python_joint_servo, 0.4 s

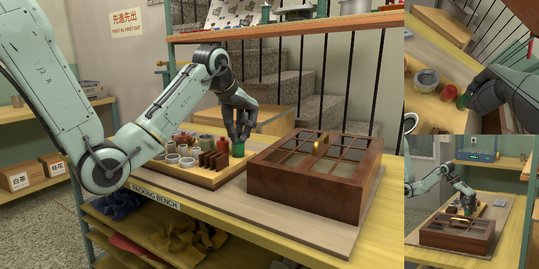R joints 26 12 118 7 -92 -9, 573 -192 99, 1 -1 -100, 97 -25 1, 3, tips 19 43 148, 31 67 150, 8 65 149, -13 51 67. Torso joints 615. Base. Camera -151 -499 351, 82 49 -29, 50 -87 -5
arm.servo_j([0.453, 0.209, 2.052, 0.122, -1.614, -0.159])
arm.gripper.move(0.003)
arm.move_thumb(0.019, 0.043, 0.148)
arm.move_index(0.031, 0.067, 0.150)
arm.move_middle(0.008, 0.065, 0.149)
arm.move_ring(-0.013, 0.051, 0.067)
torso.move(0.615)
base.move(0.000, 0.000, 0.000)

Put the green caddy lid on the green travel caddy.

arm.servo_j([0.453, 0.196, 2.025, 0.120, -1.581, -0.163])
arm.gripper.move(0.000)
arm.move_thumb(0.022, 0.052, 0.146)
arm.move_index(0.030, 0.060, 0.148)
arm.move_middle(0.008, 0.064, 0.149)
